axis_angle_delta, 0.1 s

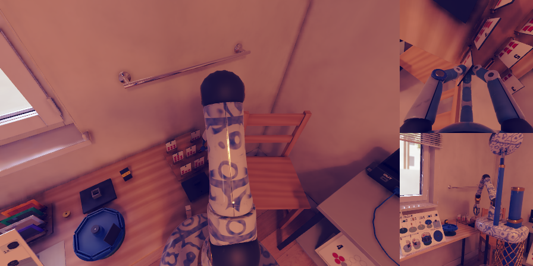R 480 -217 837, 3 -2 -100, 100 3 3, 0, tips 0 -8 147, 5 4 146, -5 5 145. Base. Head -29 46. Camera 12 111 1548, 61 -34 -72, -49 -87 0

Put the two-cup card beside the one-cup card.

position: -1.2 0.8 4.8; rotation: -0.49 -0.87 0.10 9.5; gripper: 2.1; thumb: -0.1 2.2 -1.4; index: -2.1 -1.7 -1.9; middle: 2.4 -1.5 -1.9
base: 0.0 0.0 0.0
